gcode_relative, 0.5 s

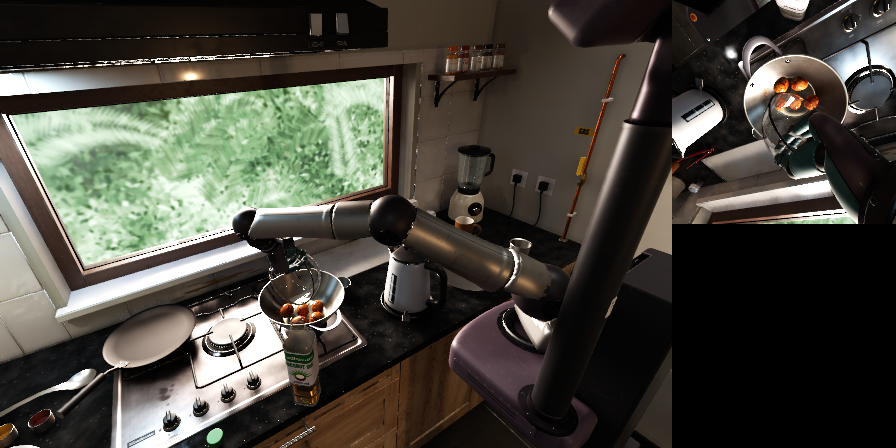R 575 316 268, 39 -86 -33, -13 31 -94, 0, tips 15 40 124, 21 55 125, 6 51 125, -12 50 117, -28 53 109. Base. Camera -193 620 790, 78 -43 -46, -51 -86 -5

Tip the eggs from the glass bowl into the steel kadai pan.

G91 G1 X1.7 Y-33.0 Z23.3 A17.4 B6.4 C-5.8 S0.0
M100 (index) 0.2 0.3 0.2
M100 (ring) -0.5 1.0 1.0
